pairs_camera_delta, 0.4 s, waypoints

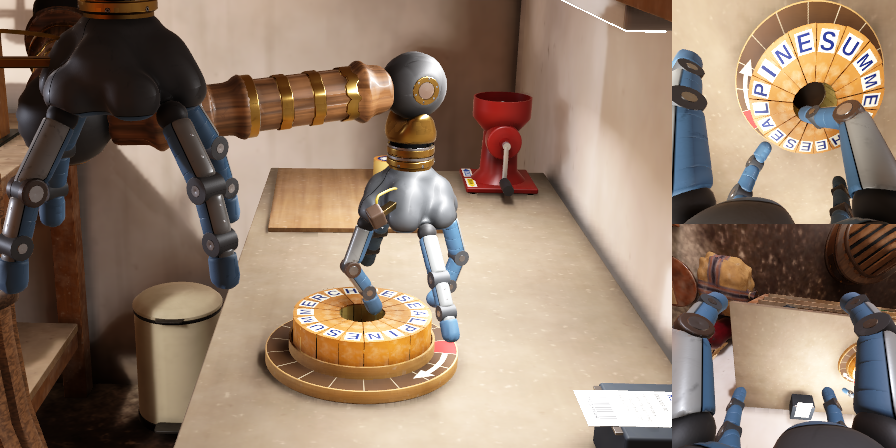R -169 10 804, -1 95 32, 64 -23 73, 195, tips 0 -110 179, 109 0 179, 0 109 179, -109 0 179. L 91 97 1286, -1 95 31, -94 9 -33, 64, tips 0 42 179, 135 0 167, 0 -42 179, -135 0 167. Base. Camera 573, 1 -95 -31

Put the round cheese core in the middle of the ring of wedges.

R: position x=+0 y=+0 z=+0 rotation rx=-0.1 ry=+0.0 rz=+0.0 ring ring_x=+0 ring_y=+0 ring_z=+0 | L: position x=+1 y=-43 z=+30 grip=+1 thumb thumb_x=+0 thumb_y=+0 thumb_z=+0 index index_x=+11 index_y=+0 index_z=-9 middle middle_x=+0 middle_y=-1 middle_z=+0 ring ring_x=-11 ring_y=+0 ring_z=-9 | base forward=+0 left=+0 turn_left=+0.0
